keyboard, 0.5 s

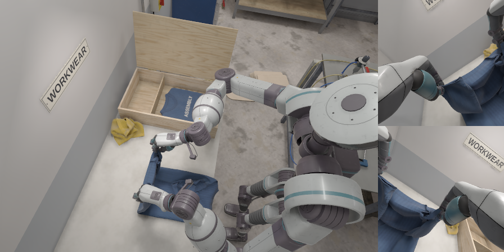R -83 1042 527, -33 94 4, -93 -33 12, 0, tips 19 54 151, 26 70 154, 6 66 153. L -125 1042 293, -33 94 9, 91 34 -25, 0, tips 19 -52 151, 25 -70 154, 6 -66 153. Base. Camera 2146, 5 84 54, 100 -6 0

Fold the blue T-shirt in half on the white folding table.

R> r1 L> r2
